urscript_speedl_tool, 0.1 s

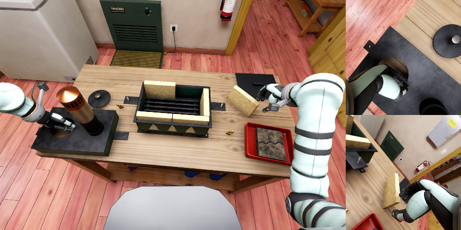R 317 462 328, 0 100 0, -2 0 100, 32, tips 13 17 104, 20 62 105, 5 61 105. L -368 540 276, 83 55 -8, 55 -84 -4, 0, tips 14 -41 99, 21 -51 107, 7 -50 108. Base. Camera 599, 0 85 52, 100 0 0

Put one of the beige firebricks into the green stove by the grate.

speedl(in_tool([0.023, 0.054, -0.002, 0.02, 0.01, 0.70]), a=5) # right
rq_move(152) # right
set_thumb([0.000, 0.000, 0.000]) # right
set_index([0.000, 0.000, 0.000]) # right
set_middle([0.000, 0.000, 0.000]) # right
speedl(in_tool([0.000, 0.000, 0.000, 0.00, 0.00, 0.00]), a=5) # left
rq_move(253) # left
set_thumb([0.000, 0.000, 0.000]) # left
set_index([0.000, 0.000, 0.000]) # left
set_middle([0.000, 0.000, 0.000]) # left
set_base([0.000, 0.000, 0.00])
